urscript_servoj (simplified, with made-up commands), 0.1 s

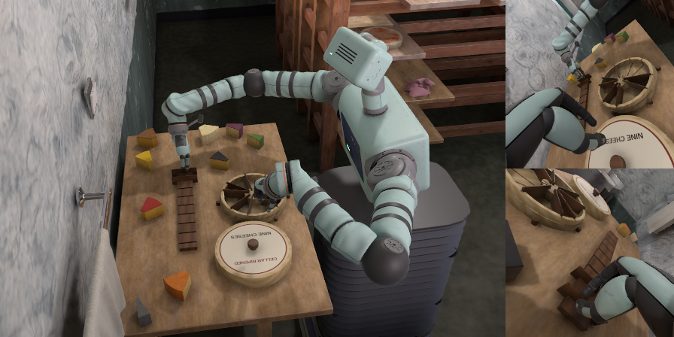R joints 78 53 -59 62 142 -89 -45, 610 -208 59, -1 0 -100, 0 100 0, 0, tips 13 30 103, 14 47 103, 5 36 62. L joints 73 90 -43 136 118 -62 23, 403 160 195, 3 -5 -100, -49 87 -6, 6, tips 13 -26 105, 13 -53 105, 5 -37 61. Torso joints 175. Base. Camera 550 1127 1098, -9 -78 -62, -99 13 -2
right: servoj([1.3682, 0.9284, -1.0284, 1.0886, 2.4820, -1.5533, -0.7801])
right: rq_move(255)
right: set_thumb([0.013, 0.030, 0.103])
right: set_index([0.014, 0.047, 0.103])
right: set_middle([0.005, 0.036, 0.062])
left: servoj([1.2781, 1.5734, -0.7571, 2.3716, 2.0612, -1.0905, 0.4069])
left: rq_move(235)
left: set_thumb([0.013, -0.026, 0.105])
left: set_index([0.013, -0.053, 0.105])
left: set_middle([0.005, -0.037, 0.061])
set_torso([0.175])
set_base([0.000, 0.000, 0.0000])

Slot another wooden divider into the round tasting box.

right: servoj([1.3597, 0.9209, -1.0268, 1.0807, 2.4723, -1.5450, -0.7922])
right: rq_move(241)
right: set_thumb([0.012, 0.025, 0.104])
right: set_index([0.012, 0.053, 0.105])
right: set_middle([0.005, 0.036, 0.063])
left: servoj([1.1948, 1.7860, -0.7418, 2.3476, 2.0506, -1.0192, 0.4507])
left: set_thumb([0.013, -0.025, 0.105])
left: set_index([0.013, -0.053, 0.106])
left: set_middle([0.005, -0.037, 0.062])
set_base([0.000, 0.000, 0.0005])
